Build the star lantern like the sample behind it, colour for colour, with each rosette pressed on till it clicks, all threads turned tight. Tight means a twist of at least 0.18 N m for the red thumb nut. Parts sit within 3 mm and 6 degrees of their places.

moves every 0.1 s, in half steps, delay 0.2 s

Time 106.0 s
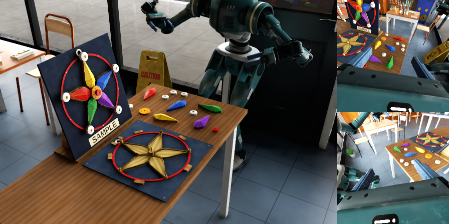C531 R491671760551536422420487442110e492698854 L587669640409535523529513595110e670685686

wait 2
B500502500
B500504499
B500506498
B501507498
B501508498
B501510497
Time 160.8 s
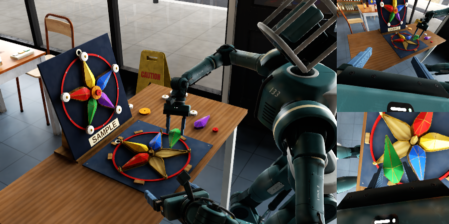C531 R501722567491587452402500519052e562663641 L496669431459535584591513540110e585685397

R468502448500462500500
R466500448500462502500
R463500447500462502500
R458504440500464500500
R452514435500470500500
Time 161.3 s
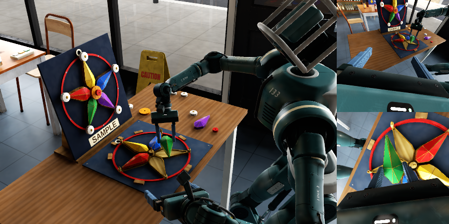C531 R492722553508587452401500483052e547665625 L496669430459535584591513540110e584685397

R464522449500480502500
R479528472
R490522492
R496514499
R500506500500500500500
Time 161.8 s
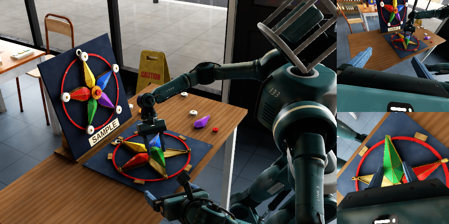C531 R483726539518587455408499462052e537668604 L496669430459535584591513540110e584685397

hold
hold
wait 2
R498504500
R498508500502500498500
R500516500
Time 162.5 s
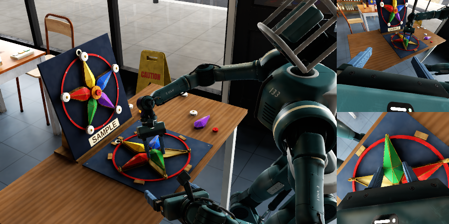C531 R483728539518587455408499462052e536669603 L496669430459535584591513539110e584685397

R502522500503498497500
R502524502503498497500
R502520500
R500514500
R500510500
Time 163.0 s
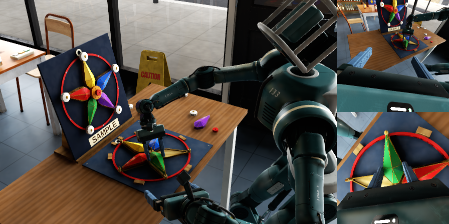C531 R483732539520588457408502461052e536671600 L496669430459535584591513539110e584685397

R500506500
R500504500500500500510
R500502500500500500509
hold
hold
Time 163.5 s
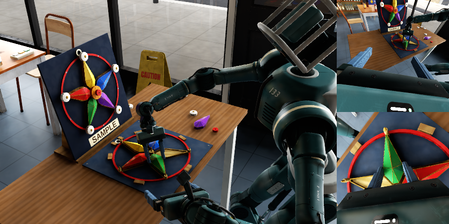C531 R483735539521588457408502461053e536672599 L496669430459535584591513539110e584685397

hold
hold
R498484500
R501464504
R515444521500506500500
R533438544500512500508
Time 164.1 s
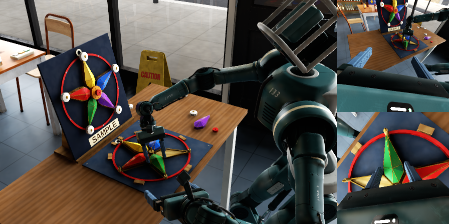C531 R483733539521588457408502461061e536672599 L496669430459535584591513539110e584685397

R548454569498524500500
R560478583496534499500
R566494590494538499500e586488626
R566498592494538499500
R566498592496538499500
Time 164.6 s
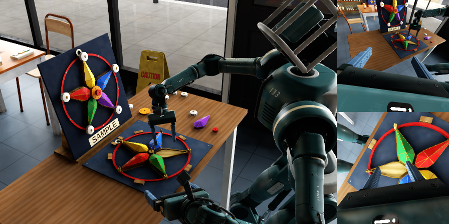C531 R494722555511587452402501480069e545666622 L496669430459535584591513539110e584685397

R566500592496540499500
R564500592496540499500
R564500594496538501500
R564498594496538501500
R564498594496538501500
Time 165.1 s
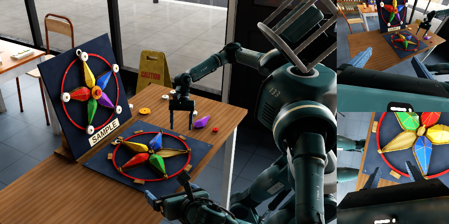C531 R511722579492585448401501516069e573663648 L496669431459535584591513539110e584685397

R564500594496538501500
R562502595497538503500
R562506595498536502500
R559514587498530500500
R537530555498520500500
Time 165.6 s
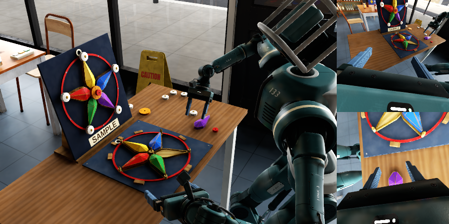C531 R527722604472583451413500549069e606655658 L496669430459535584591513539110e584685397

R515538521
R500532502
R498516498
R500506498
hold
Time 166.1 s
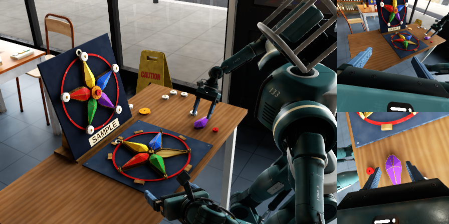C531 R533729613466582453419500559069e618651657 L496669430459535584591513539110e584685397

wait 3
R497506495
R493514489
R491526486
R491534486500500500493
R494530491
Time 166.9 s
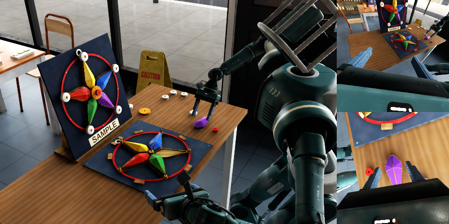C531 R533731612466582454419500558069e616652657 L496669430459535584591513539110e584685397

R497522497
R500512498
R500508498
hold
hold
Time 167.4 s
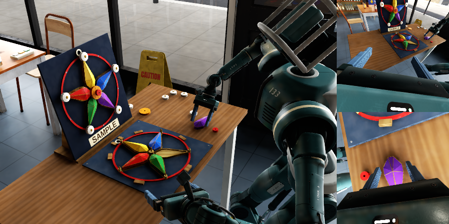C531 R531737610466582454419500558067e611655658 L496669430459535584591513539110e584685397

R500500502500500500486
hold
hold
hold
hold
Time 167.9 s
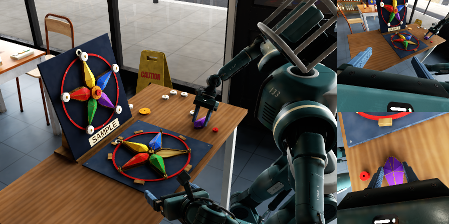C531 R531737610466582454419500558052e611655658 L496669430459535584591513539110e584685397

hold
R500484500
R500466498500502500500
R491440488500506500500
R477426472500514500500
R460440450500524500500
R445464430500532500500
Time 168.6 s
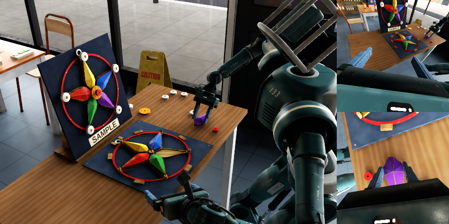C531 R531731609465582454420500560052e613653658 L496669431459535584591513539110e584685397

R437486420500538500500
R434496419498540500500e401532490
R434498419498540500500e389530480
R436498418500540500500
R439502420500540500500
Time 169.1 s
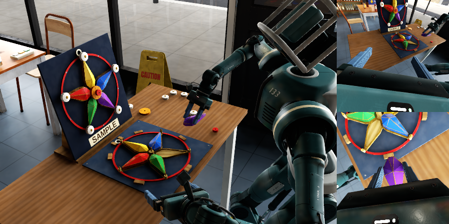C531 R517722592454582466440500580052e599659657 L496669431459535584591513539110e584685397

R437500420500540500500
R437500420500540500500
R438502418500538500500
R441508419500534502500e402532413
R446514426500530502500e417524412
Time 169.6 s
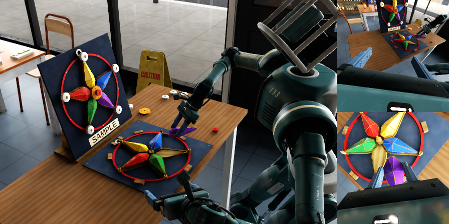C531 R501722570445582484471500596052e568669644 L496669431459535584591513539110e584685397

R462522449500518500500
R482526473498508500500
R494522493
R500512500
hold
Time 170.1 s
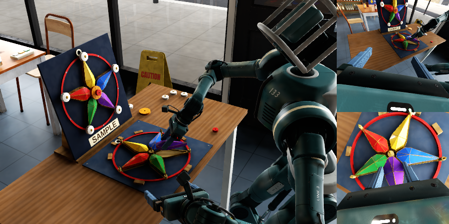C531 R489726555443582496492500600052e551676626 L496669430459535584591513540110e584685397

R502502500
hold
hold
R500500500
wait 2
R500504500
R500510500502500500500
R500518500502498500500
